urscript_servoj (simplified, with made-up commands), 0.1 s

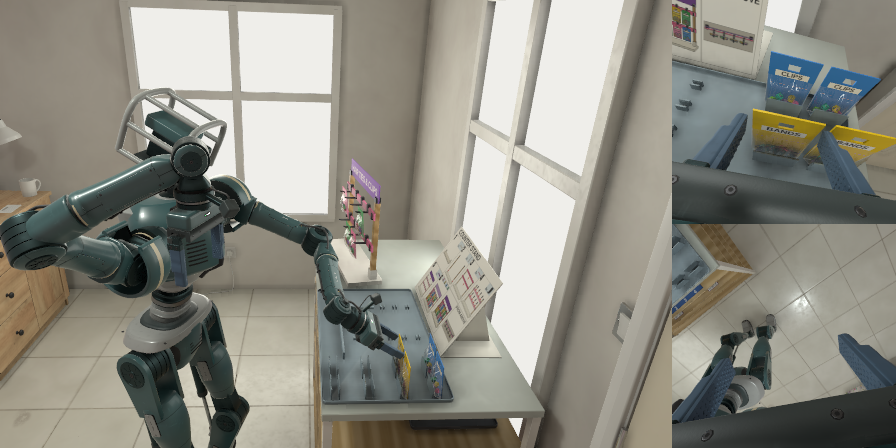R joints 166 57 -128 97 -50 115 -145, 333 -338 509, 1 0 -100, 0 -100 0, 110. L joints 68 16 -93 74 14 -77 -82, 646 112 98, 77 31 -56, 38 -93 0, 76. Torso joints 490. Base. Camera 815 -1016 933, -28 88 -38, 95 32 3
right: servoj([2.9020, 0.9914, -2.2426, 1.6936, -0.8734, 1.9996, -2.5253])
right: rq_move(0)
left: servoj([1.1911, 0.2722, -1.6208, 1.2997, 0.2451, -1.3491, -1.4274])
left: rq_move(80)
set_torso([0.490])
set_base([0.000, 0.000, 0.0000])

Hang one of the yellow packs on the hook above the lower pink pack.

left: servoj([1.1884, 0.2670, -1.6211, 1.2738, 0.2429, -1.3271, -1.4306])
